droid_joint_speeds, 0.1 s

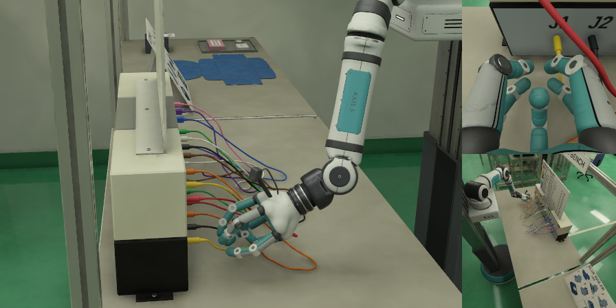R joints -54 90 67 -110 47 -61, 595 444 67, 85 0 -53, -43 -59 -69, 28, tips 0 -25 147, 24 -7 146, 12 16 146, 13 -17 93, -19 -6 147. Torso joints 970. Base. Camera 755 1674 716, -12 -93 -35, -99 13 0

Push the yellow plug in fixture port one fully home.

[0.09, -0.03, 0.07, -0.13, -0.02, 0.07, 0.82, 0.000, 0.000, 0.000, 0.000, 0.000, 0.000, 0.000, 0.000, 0.000, 0.000, 0.000, 0.000, 0.000, 0.000, 0.000, 0.000, 0.000, 0.000, 0.00]
